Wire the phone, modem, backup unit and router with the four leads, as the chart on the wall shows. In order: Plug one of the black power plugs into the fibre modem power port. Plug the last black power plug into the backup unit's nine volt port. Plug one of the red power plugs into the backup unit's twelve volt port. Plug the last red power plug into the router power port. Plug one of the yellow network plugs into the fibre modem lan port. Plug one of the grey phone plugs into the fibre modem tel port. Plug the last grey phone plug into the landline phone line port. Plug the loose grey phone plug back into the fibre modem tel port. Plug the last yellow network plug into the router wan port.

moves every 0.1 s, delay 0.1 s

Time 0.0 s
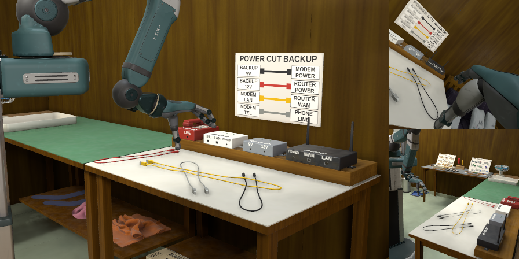C510 R499561556542588523580452536096t515488623i521606624m504606625e483445544

hold
R505497504500500501500
R513494511501500502500
R516485520502499504500
R514474527503499508500
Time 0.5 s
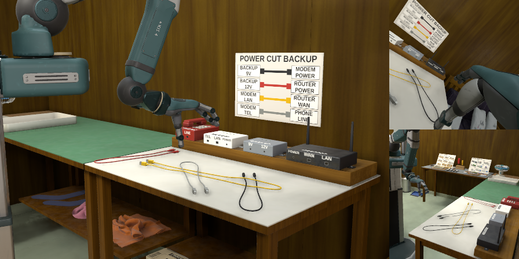C510 R503558561539589525581454535096t515488623i521606624m504606625e479439544

R508464532504499511500
R502458534505499513500
R499455534505500514500
R499454534504500515500
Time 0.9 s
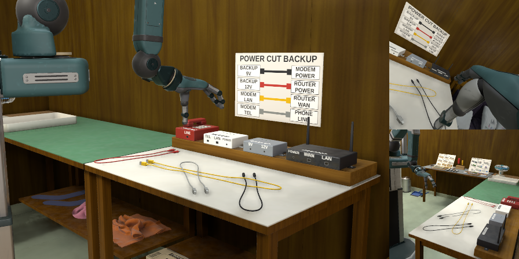C510 R505542575523592531588467534096t515488623i521606624m504606625e461416540

R501455535503501514500
R504456537503501514500
R507458538502502513500
R509458539502503513500
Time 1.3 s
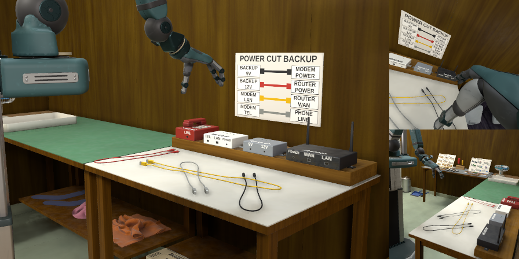C510 R506524590505594535594483531096t515488623i521606624m504606625e443404533

R508462535501503512500
R506467530500503510500
R504475523500502508500
R503483517500502505500
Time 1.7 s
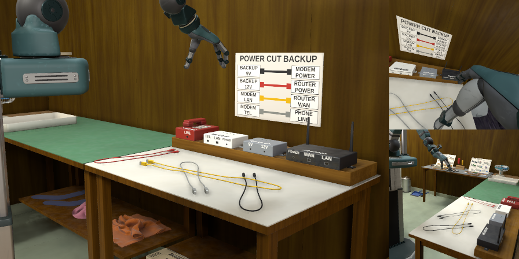C510 R508510602492593536596498527096t515488623i521606624m504606625e438401531

R502490510500501503500
hold
hold
R499500500
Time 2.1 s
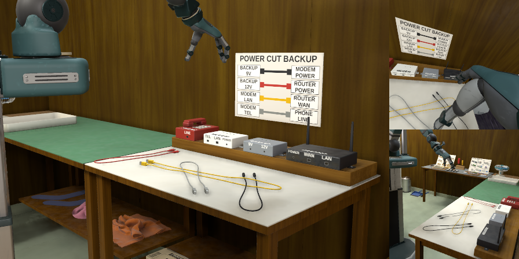C510 R509508605490593536597500526096t515488623i521606624m504606625e438401531

R499501500
R500504500e500504500
R500509500e500509500
R500513500e499514499
R500517500e499517499
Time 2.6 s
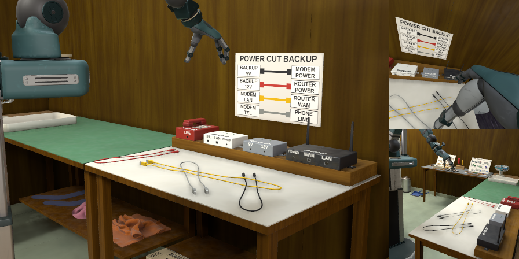C510 R509510605490593536596500526096t515488623i521606624m504606625e438405531

R500520500e500520500
R500524500e502522501
R500527500e503523502
R500526500e502523502
